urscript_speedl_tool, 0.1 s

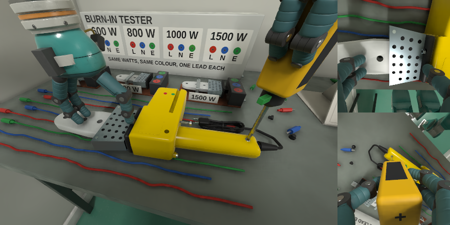R 149 34 156, -4 100 2, -86 -3 -51, 35, tips 0 -24 143, 12 28 146, -12 28 147. L -130 171 196, 8 100 0, 98 -8 -18, 91, tips 0 55 145, 12 -53 147, -12 -53 147. Base. Head 14 40. Camera 244, 0 64 77, 100 0 0

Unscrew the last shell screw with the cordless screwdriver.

speedl(in_tool([0.003, 0.002, 0.007, 0.00, 0.00, 0.00]), a=5) # right
rq_move(215) # right
set_thumb([0.000, 0.000, 0.000]) # right
set_index([0.000, 0.000, 0.000]) # right
set_middle([0.000, 0.000, 0.000]) # right
speedl(in_tool([0.000, 0.000, 0.000, 0.00, 0.00, 0.00]), a=5) # left
rq_move(102) # left
set_thumb([0.000, 0.000, 0.000]) # left
set_index([0.000, 0.000, 0.000]) # left
set_middle([0.000, 0.000, 0.000]) # left
set_base([0.000, 0.000, 0.00])
set_head([0.00, 0.00])
